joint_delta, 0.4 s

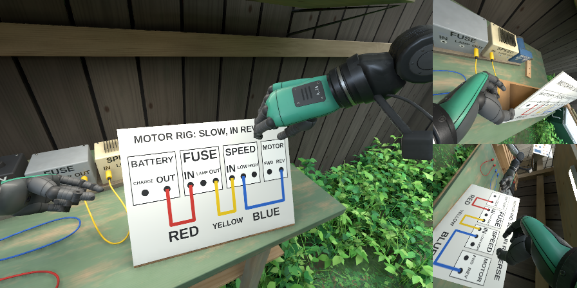R joints 55 85 -14 130 100 -66 -44, 457 -242 286, 59 -15 -79, 22 97 -1, 16, tips 16 25 124, 15 69 125, 7 43 74, -10 40 66, -21 39 59. L joints 33 37 -10 110 79 -74 71, 525 115 152, -15 -94 -30, -86 -2 50, 31, tips 16 -15 124, 15 -79 125, 6 -44 74, -10 -41 66, -21 -39 60. Torso joints 193. Base. Head -18 21. Camera 174 -29 462, 81 -29 -52, -30 -95 6

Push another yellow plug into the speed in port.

R499501500500501501499500t500500500i500500500m500501499r500500500l500500500 L504493489506488504511501i500500500m500500500r500500500l500500500 B500500500 E499500
